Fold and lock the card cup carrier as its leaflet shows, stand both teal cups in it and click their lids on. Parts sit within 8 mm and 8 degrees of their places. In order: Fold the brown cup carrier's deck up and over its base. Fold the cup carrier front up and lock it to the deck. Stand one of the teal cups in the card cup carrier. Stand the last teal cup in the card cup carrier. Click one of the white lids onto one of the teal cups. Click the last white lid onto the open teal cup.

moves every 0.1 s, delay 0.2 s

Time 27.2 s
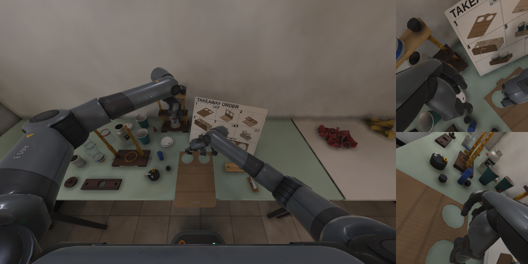C549 R502671357498600500402498521028t517516608i527577609m506544575r487541567e577609283 L477619378499588453486454413029t517476624i526430624m506430624r487459567e418562306 E500549

R498521499
R499523500500501501500
R499520500
R500516500
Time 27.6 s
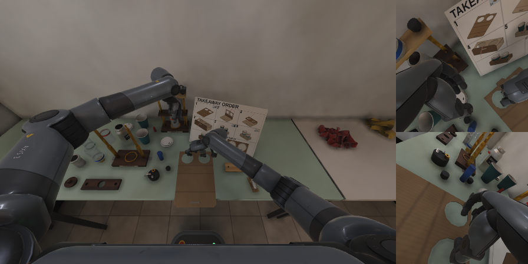C549 R502676356498600500402498521028t517516608i527577609m506544575r487541567e575609283 L477619378499588453486454413030t517477624i526430624m506430624r487459567e418562306 E500549

R500510500
R500505500
hold
hold
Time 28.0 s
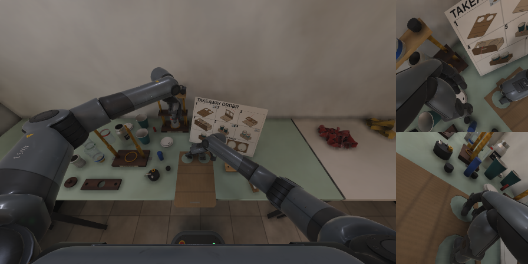C549 R501683356497600500402497522028t517516608i527577609m506544575r487541567e572610282 L477619378499588453486454413030t517477624i526430624m506430624r487459567e418562306 E500549

hold
R500500500500500499500
R500501500
R500501500
R501502500
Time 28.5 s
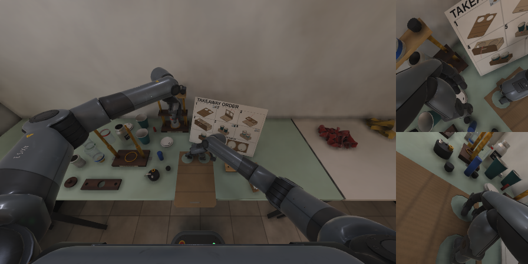C549 R501684356497600500402497522028t517516608i527577609m506544575r487541567e572610282 L477619378499588453486454413030t517477624i526430624m506430624r487459567e418562306 E500549

hold
L500500500
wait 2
Rt500505500i500495500
hold
Ri500495500
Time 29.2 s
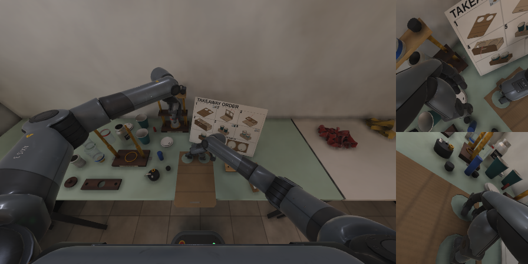C549 R502684357498600500402498522028t518516607i527577609m506544575r487541567e572610283 L477619378499588453486454413030t517477624i526430624m506430624r487459567e418562306 E500549

Rt500503500i500495500
Ri500495500
Rt500502501i500495500
Rt500503501i500495500
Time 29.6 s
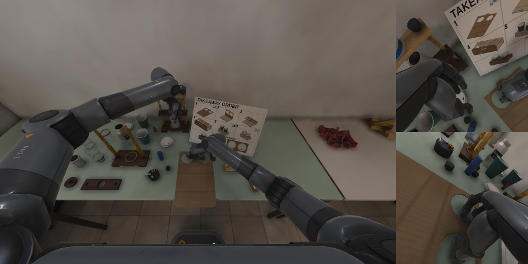C549 R502684357498600500402498522020t518521607i526570609m506544575r487541567e572610283 L477619378499588453486454413030t517477624i526430624m506430624r487459567e418562306 E500549

Rt500504500i500495500
Rt500504500i500495500
R499502500t499500500i500499500
Rt500503499i500497498m500500499r500500499
Rt500504499i500495497m500500497r500500497
hold
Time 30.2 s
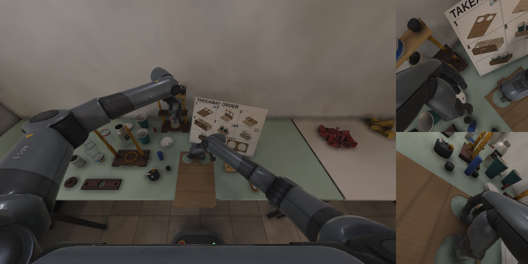C549 R502684357498600500402498522015t518523608i526565610m506544575r487541567e572610283 L477619378499588453486454413030t517477624i526430624m506430624r487459567e418562306 E500549

Rm500500497r500500497
Rm500500497r500500497
Rm500500497r500500497
hold
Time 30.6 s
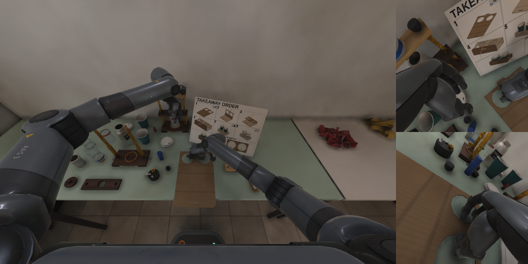C549 R502684357498600500402498522015t518524608i526566610m506544572r487541564e572610283 L477619378499588453486454413030t517477624i526430624m506430624r487459567e418562306 E500549

R500498499502500500500m500500497r500500497
R500490498504500500500
R501482498507500500500 L501500500
R500477498509500500500m500500497r500501498 L503500499500500499500
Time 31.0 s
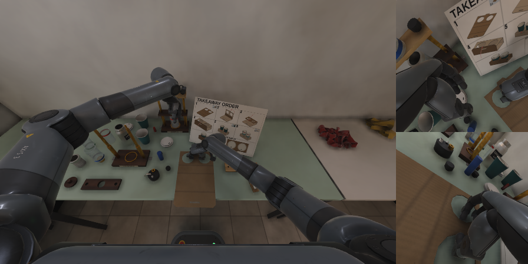C549 R502683356498600501402498522015t518524608i526566610m506544568r487541560e572610282 L477619378499588453486454413030t517477624i526430624m506430624r487459567e418562306 E500549

R500474497511500500500 L505500498
R500470497513500501500 L507501498
R500468498514499501500m500501498r500501499 L511502497
R500467498515499500500 L514502497
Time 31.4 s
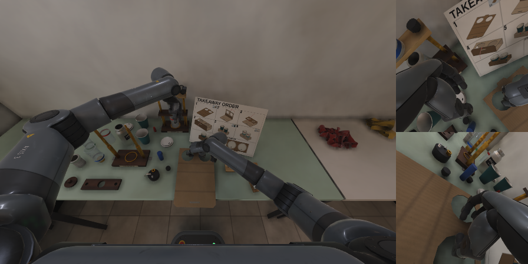C549 R502674356498599514402495521015t518524608i526566610m506544565r487541558e579612277 L478619378500588453485454413030t517477624i526430624m506430624r487459567e418562306 E500549

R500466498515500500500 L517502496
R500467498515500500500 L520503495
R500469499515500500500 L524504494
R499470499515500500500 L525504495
